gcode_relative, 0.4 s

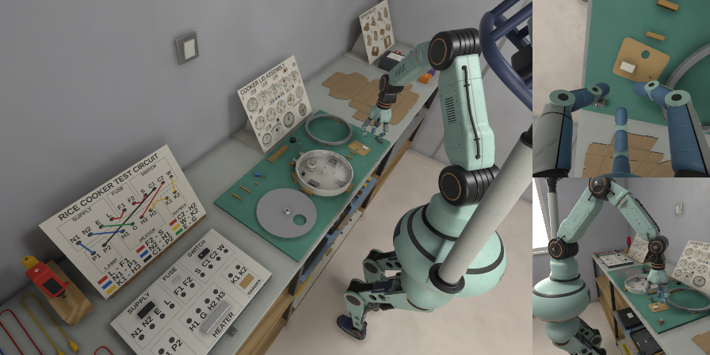R 355 -334 93, 0 1 -100, 97 -25 0, 36, tips 0 -26 147, 23 13 147, -23 13 147. Base. Camera 98 824 967, 39 -55 -74, -79 -62 4

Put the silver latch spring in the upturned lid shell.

G91 G1 X-28.1 Y-71.0 Z-9.4 A-0.5 B0.0 C-11.9 S36.1
